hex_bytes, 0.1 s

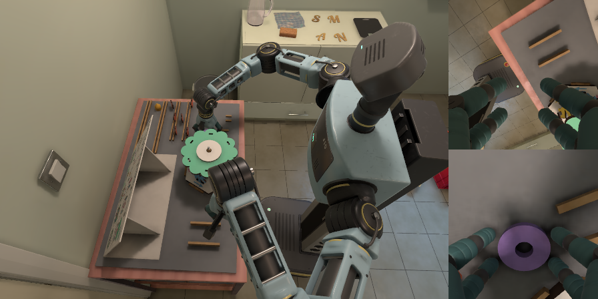R -76 913 668, 0 100 0, 91 0 -42, 55, tips 19 -36 131, 19 36 131, -19 36 131, -19 -36 131. L 10 630 197, 0 100 0, -85 0 53, 33, tips 19 25 131, 19 -25 131, -19 -25 131, -19 25 131. Base. Camera 936, 0 84 54, 100 0 0

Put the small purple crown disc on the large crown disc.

80080080080080080097B800800800800800800800800800800800800800800800800800800B3D800800800800800800800800800800800800800800800
